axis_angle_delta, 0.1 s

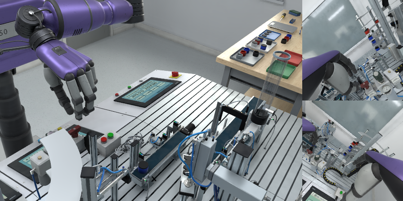R 613 -456 1298, 0 0 -100, 100 0 0, 168, tips 26 -19 216, 37 182 218, 7 183 219, -22 184 213, -49 181 180. L 716 -92 1165, 31 1 -95, -95 -1 -31, 40, tips 27 -44 218, 42 -109 220, 11 -110 219, -17 -70 116, -37 -68 104. Camera 1372 -596 1794, -46 67 -58, 79 61 7

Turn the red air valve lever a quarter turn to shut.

right position: 0.1 0.1 -0.1; rotation: 0.52 -0.81 0.29 0.1
left position: -0.4 -1.2 -2.4; rotation: -0.78 -0.04 -0.63 0.8; gripper: 2.9; thumb: 0.0 -0.9 0.0; index: 0.0 0.1 0.0; middle: 0.0 0.2 0.0; ring: 0.0 0.0 0.0; little: 0.0 0.0 0.0
